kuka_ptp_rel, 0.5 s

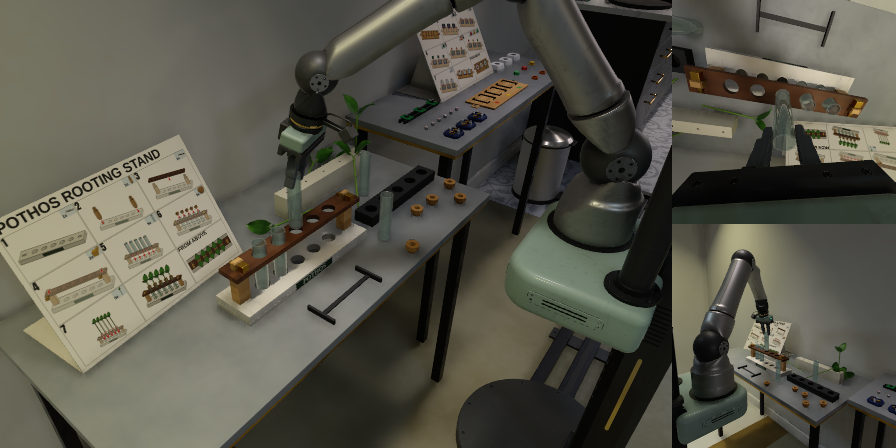R joints -25 31 13 93 -16 45 31, 545 318 1015, 23 6 -97, -24 97 0, 29. Torso joints 538. Camera -62 992 1523, 49 -66 -57, -80 -60 0

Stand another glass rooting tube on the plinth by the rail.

PTP_REL {A1 -0.44, A2 1.75, A3 -0.67, A4 0.96, A5 -0.70, A6 -2.67, A7 0.73}
GRIP(0.9)
